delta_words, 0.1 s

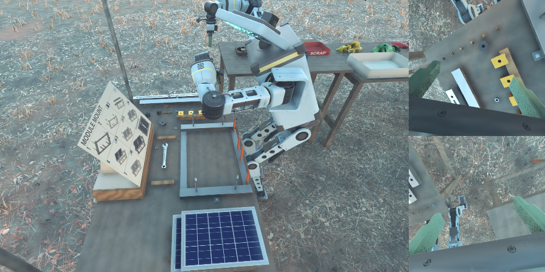R 40 551 1530, 0 100 0, 5 0 100, 110. L 49 664 1101, 28 94 21, -57 33 -75, 110. Base. Camera 1643, 0 69 73, 100 0 0

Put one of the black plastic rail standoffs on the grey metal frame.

R right 0 tipaway 0 L down 7 away 11 tipnear 5 cw 3 tipleft 4
